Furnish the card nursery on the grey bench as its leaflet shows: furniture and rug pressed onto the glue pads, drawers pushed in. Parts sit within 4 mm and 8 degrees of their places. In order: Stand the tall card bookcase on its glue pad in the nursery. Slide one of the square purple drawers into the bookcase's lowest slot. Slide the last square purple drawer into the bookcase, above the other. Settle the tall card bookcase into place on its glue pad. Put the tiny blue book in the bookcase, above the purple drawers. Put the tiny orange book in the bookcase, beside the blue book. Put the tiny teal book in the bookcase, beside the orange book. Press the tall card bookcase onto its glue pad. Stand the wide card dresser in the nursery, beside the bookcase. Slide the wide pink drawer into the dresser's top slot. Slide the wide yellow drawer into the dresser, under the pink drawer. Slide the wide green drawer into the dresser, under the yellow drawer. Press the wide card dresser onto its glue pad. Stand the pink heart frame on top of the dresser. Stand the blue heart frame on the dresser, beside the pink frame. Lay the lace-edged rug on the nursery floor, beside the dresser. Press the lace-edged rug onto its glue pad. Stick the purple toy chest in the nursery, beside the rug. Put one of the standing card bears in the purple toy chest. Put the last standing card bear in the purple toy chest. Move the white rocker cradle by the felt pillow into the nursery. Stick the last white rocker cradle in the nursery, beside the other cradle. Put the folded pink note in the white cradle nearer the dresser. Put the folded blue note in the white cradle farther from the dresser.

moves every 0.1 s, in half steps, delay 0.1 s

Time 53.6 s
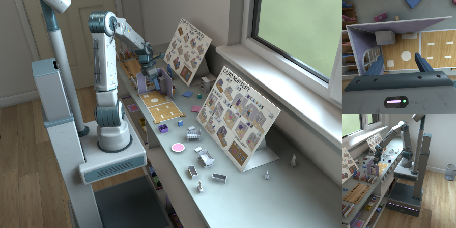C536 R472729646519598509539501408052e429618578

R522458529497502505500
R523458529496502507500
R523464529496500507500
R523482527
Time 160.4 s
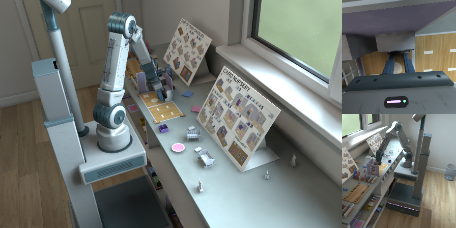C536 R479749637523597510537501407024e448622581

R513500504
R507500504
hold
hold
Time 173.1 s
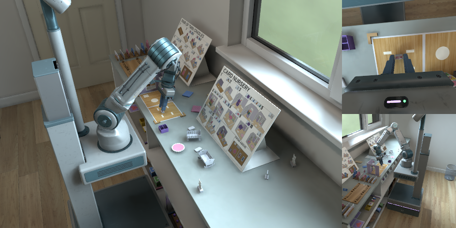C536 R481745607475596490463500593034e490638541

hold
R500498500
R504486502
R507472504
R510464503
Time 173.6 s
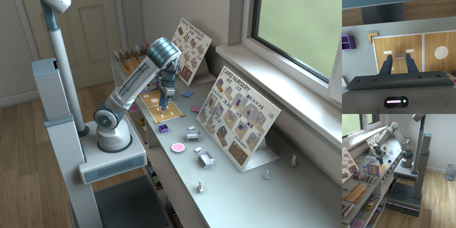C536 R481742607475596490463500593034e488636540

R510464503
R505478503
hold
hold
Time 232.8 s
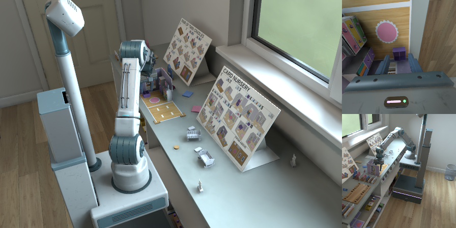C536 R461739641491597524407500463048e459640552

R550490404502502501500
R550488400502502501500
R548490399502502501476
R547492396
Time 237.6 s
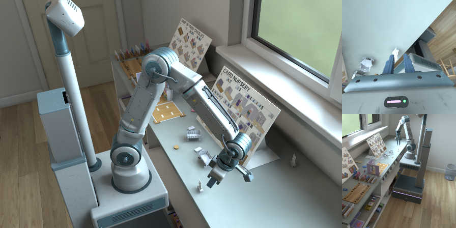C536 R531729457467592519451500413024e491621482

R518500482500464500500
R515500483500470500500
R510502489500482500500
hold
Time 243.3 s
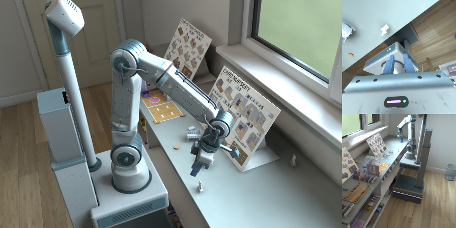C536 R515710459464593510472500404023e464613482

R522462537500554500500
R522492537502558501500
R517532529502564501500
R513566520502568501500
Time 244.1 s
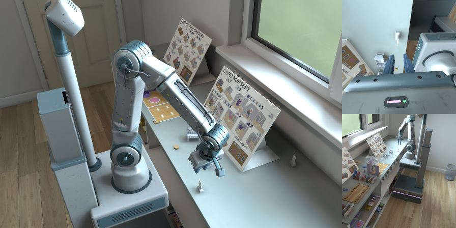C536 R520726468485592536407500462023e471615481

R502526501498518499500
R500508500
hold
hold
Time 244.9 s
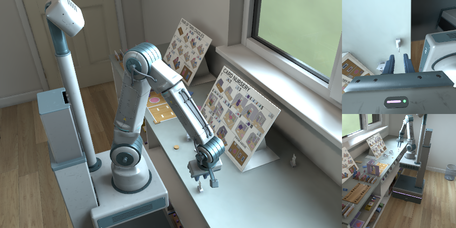C536 R520735468488592536405500467023e478616481

R500530500
R500522500
hold
R500504500
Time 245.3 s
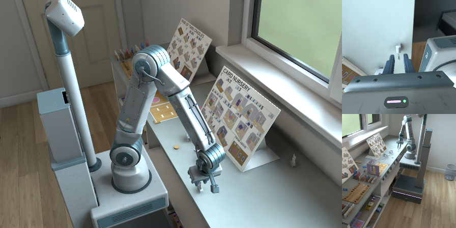C536 R521740468487592536406500466023e483618480

hold
R500500500500500500496
hold
R500500500500500500496
hold
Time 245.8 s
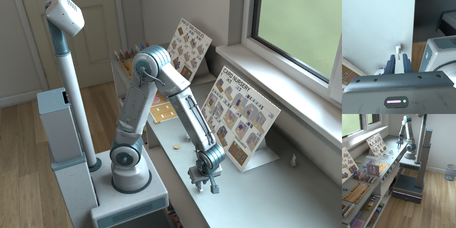C536 R521740468488592536406501466015e483618480

R500500500500500500496
hold
R500498500500500500497
hold
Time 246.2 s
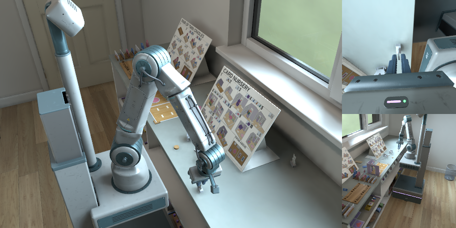C536 R521740468488592536406501466005e483618480

R500500500500500500497
hold
hold
hold
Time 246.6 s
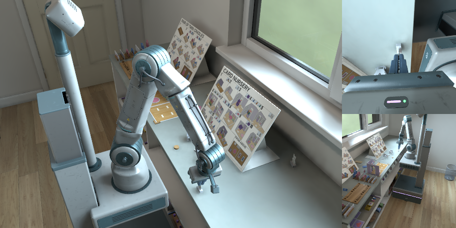C536 R521740468487592536406501466002e483618480

hold
R500500500500500500505
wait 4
R500480504
R498460517
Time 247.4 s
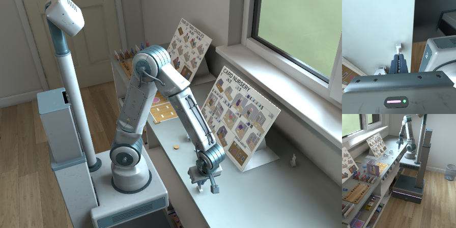C536 R521739469487592536406500466002e481617481

R496464549
R494482584
R492492603
R490492606500500500500
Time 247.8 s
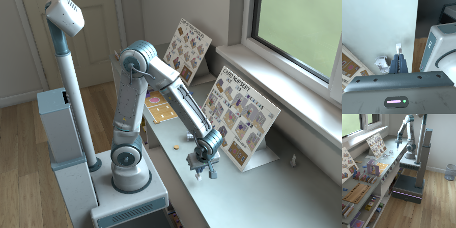C536 R519733487487593536406500466002e470614484

R488494606
R484496606
R477498605
R474498603500500500500
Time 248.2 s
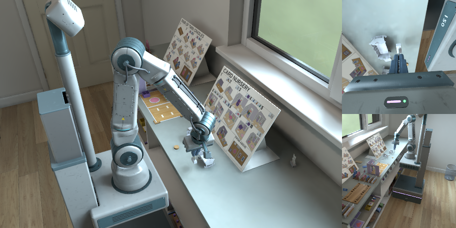C536 R516732508487593536406500466002e463613486

R472498602
R467498602
R466498601
R464498600
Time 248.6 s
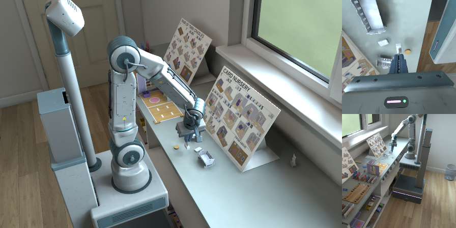C536 R508732533487593535406500466002e460613489

R464500600501498498500
R464500600
R464500600
R462500599
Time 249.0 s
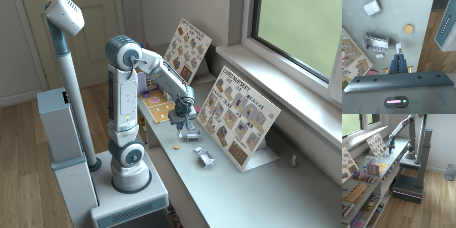C536 R500732552488593535406501465002e461613493

R463500602
R463500602
R463500602
R463500602502498501500
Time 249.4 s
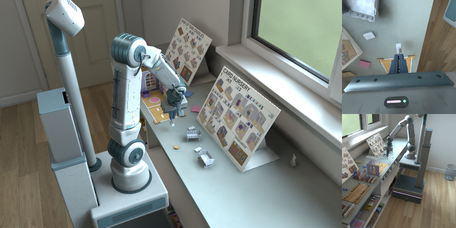C536 R492732574487593535406501465002e465615502

R463500602
R463500602
R461498601
R461498601
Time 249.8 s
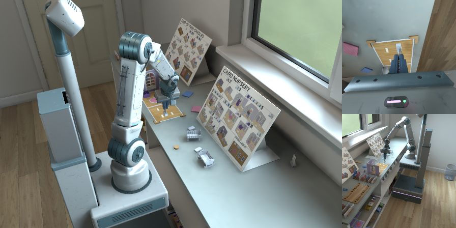C536 R483732596487593535407500464002e468618514

R461500601
R462500599
R460500599501498498500
R458500600
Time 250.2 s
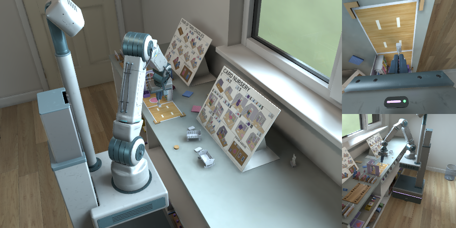C536 R474732618487593535407500464002e467624529

R456500599
R455500596
R454500593
R457500588
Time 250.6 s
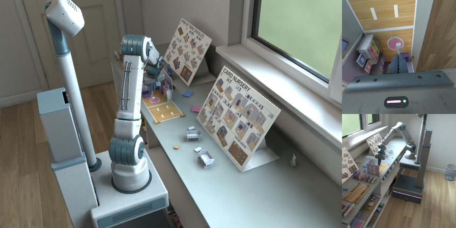C536 R464732639487593535407501463002e462633543

R465498567
R475498546
R486498524
hold
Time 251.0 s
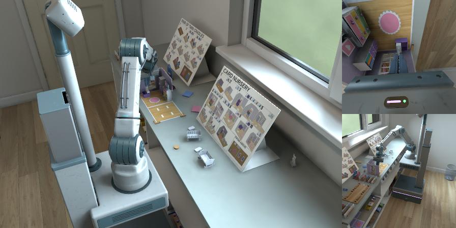C536 R458732650487593535407501463002e459638550

hold
hold
R502512501
R501524503
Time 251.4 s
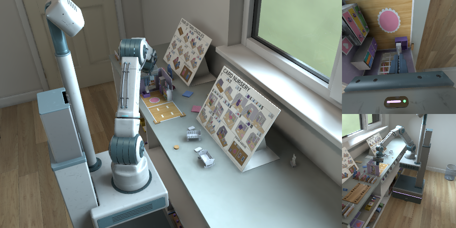C536 R458733650487593536407501463002e459639551

R499528502
R500526500
R500520500
R500516500
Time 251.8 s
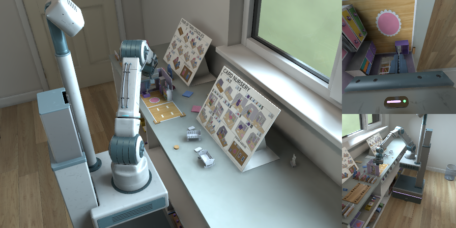C536 R458738650487593536407501463002e459641553

hold
R500510500499500502500
hold
hold
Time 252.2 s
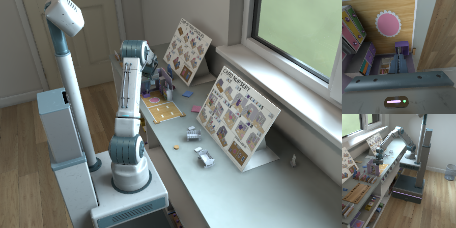C536 R458739650486592536407500463002e460641553

R500508500498500499510
R500508500498500499507
R500500500
R500484500
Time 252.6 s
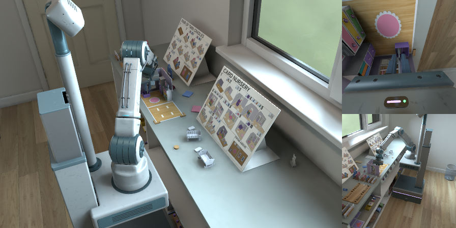C536 R458740650486593535407500463012e460641553

R500470500
R500460500
R500460500
R500478500
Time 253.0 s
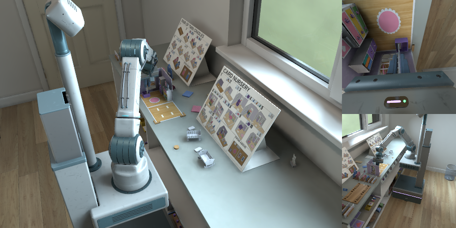C536 R458732650486593535407500463008e459639551

hold
hold
R500498500
hold
hold
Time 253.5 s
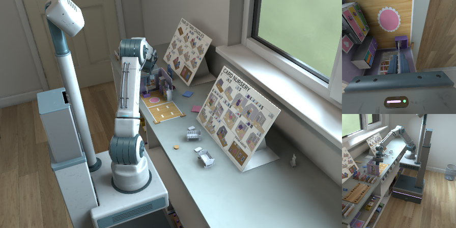C536 R458731650486593535407500463008e459638551

hold
R518496482502500501500
R536492462
R557484443
R569484432
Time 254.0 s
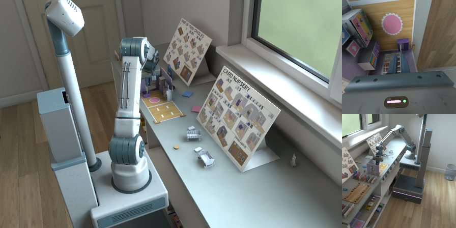C536 R464730645486592536407500463008e462634545

R578482423502502501500
R581482417
R576484415502502501500
R574486414504502502516
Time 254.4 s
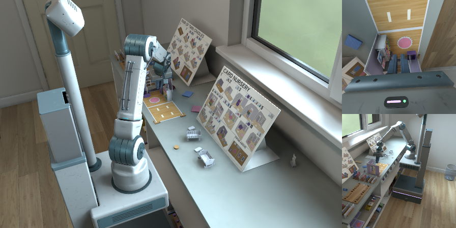C536 R481726628486592538407501464008e469626531

R573488411504502502500
R570492408505502503500
R566494408505504503500
R564494407505504503500
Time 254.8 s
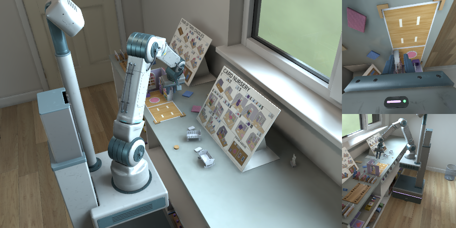C536 R496724609486590542406501466024e473621517

R563496404505504503500
R563500404507504504500
R560500405507504504500
R559498404507504504500
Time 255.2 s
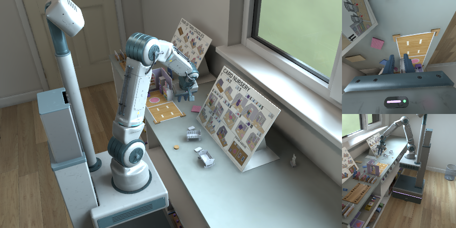C536 R510723588485587547405500469024e475618506

R559498402507504504500
R561500403508504502500
R560500405508504502500
R560498405507506504500
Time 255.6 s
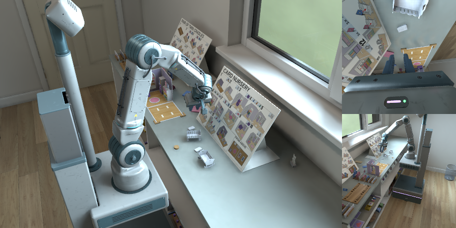C536 R523723567485584553404501472024e476617498

R563498404507506504500
R563500404510504503500
R560500405510504503500
R560498405508504502500
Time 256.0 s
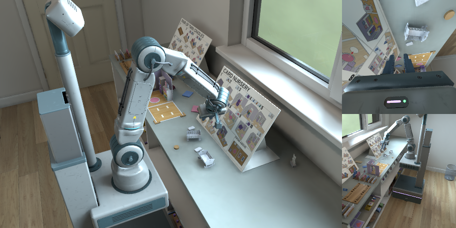C536 R537723546486580559403500476024e482618493

R560498405508504502500
R563500404508504502500
R563500404507506504500
R563498404508506502500
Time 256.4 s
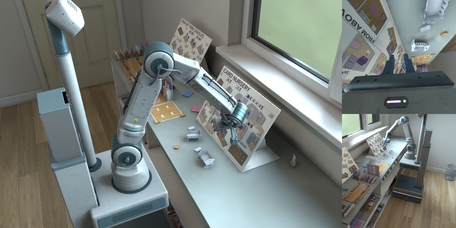C536 R550723525486576564402500479024e492622488

R561498403508504502500
R561500403508504502500
R566500408508504502500
R571502410508504502500e558544451
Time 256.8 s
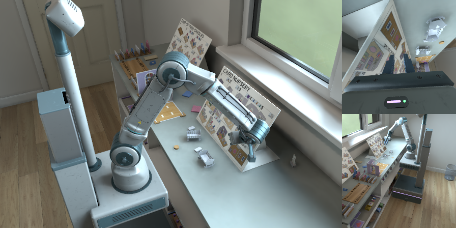C536 R564722503487571569402500482024e504629480

R580506419508506502500
R590510431509506500500
R600516456507504499500
R609520478506504501500
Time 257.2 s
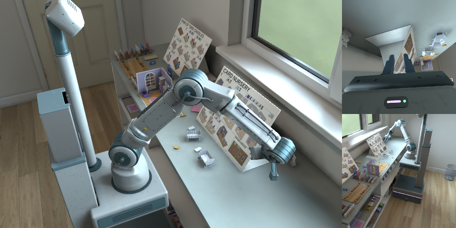C536 R582724487489567573401500485024e519642470

R611524506
R609528527503502499500
R603530540503502499500
R596528541
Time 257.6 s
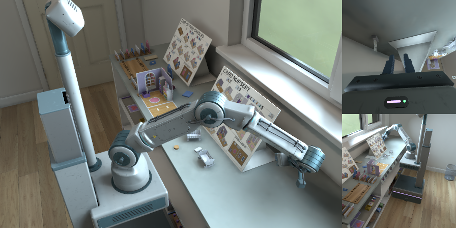C536 R605729488489565575401499486024e534664468

R577520534
R554514527
R526506515
R510502507
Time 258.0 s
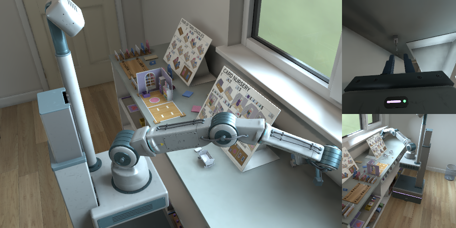C536 R619733494489565575401499487024e541680469

hold
hold
R497508505503508499500
R491518509503514499500
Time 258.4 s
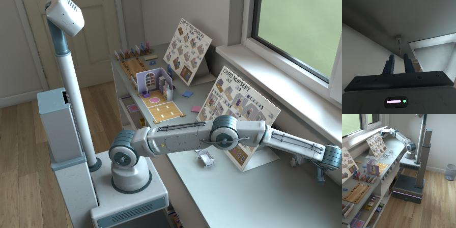C536 R620734495492564576401500489024e540678469

R491524513501510498500
R497526516
R500524513
R500518509
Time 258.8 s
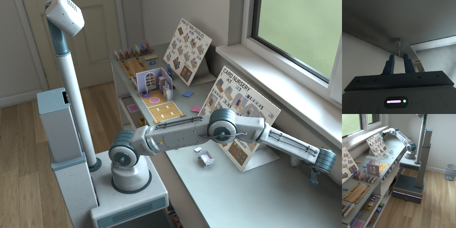C536 R619739498496564577400501494024e539675471

R497510505
hold
R500498500
hold
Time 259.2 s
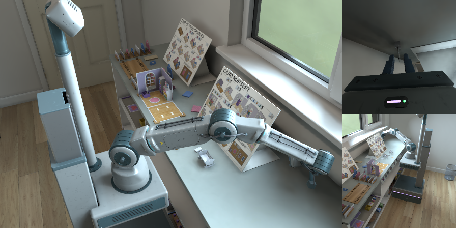C536 R618740499496564577400501494024e539675471

R500500500499500502496
hold
R500500500500500500496
R500500500500500500496
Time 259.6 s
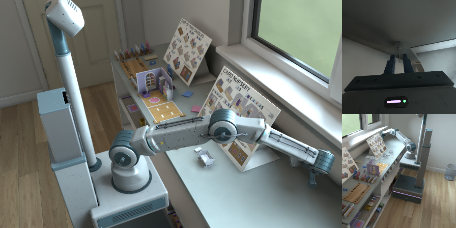C536 R619741499495564577400500494019e540675471

R500498500500500500496
R499500502500500500496
R500500500500500500496
R500500500500500500497
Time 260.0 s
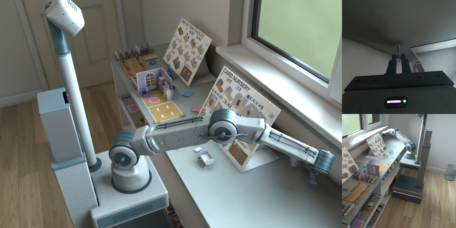C536 R619740499495564577400500494011e540675471

hold
R500500500500500500497
hold
hold
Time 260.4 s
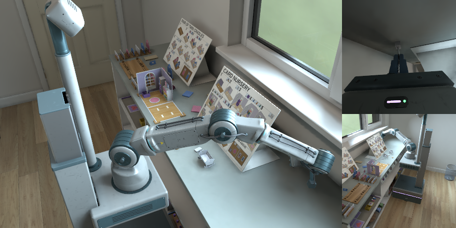C536 R619740499495564577400500494002e540675471

hold
R500500500500500500497
hold
hold
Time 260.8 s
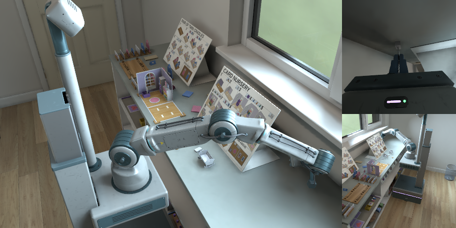C536 R619740499495564577400500494002e540675471

R497478487500502500505
R492458476
R463444471497506496500
R433444474496512496500
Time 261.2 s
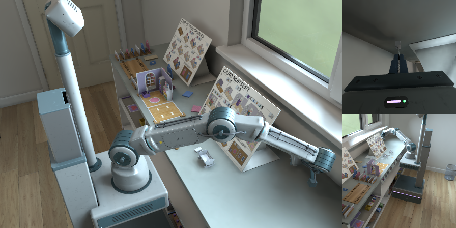C536 R616734495498564577400501496002e536667470

R409440473493514496500
R403446475493514496500
R402448476493514496500e409394517
R401448478493514496500
